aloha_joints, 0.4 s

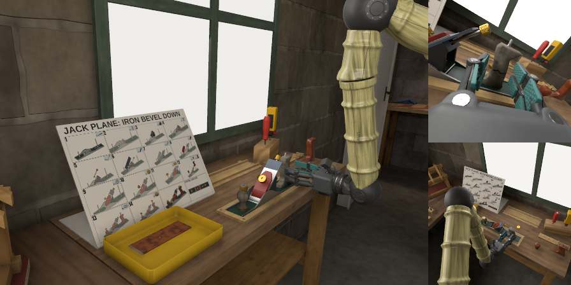R joints 115 -4 -5 128 -142 -94 2, 671 -375 69, 80 -59 -4, -58 -80 18, 51. Torso joints 680. Base. Camera 773 658 426, 17 -95 -26, -98 -18 3
[2.005, -0.069, -0.079, 2.233, -2.485, -1.647, 0.042, 0.46, 0.680, 0.000, 0.000, 0.000]

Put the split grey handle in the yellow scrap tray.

[1.999, -0.048, -0.106, 2.182, -2.519, -1.603, 0.026, 0.46, 0.679, 0.000, 0.000, 0.000]
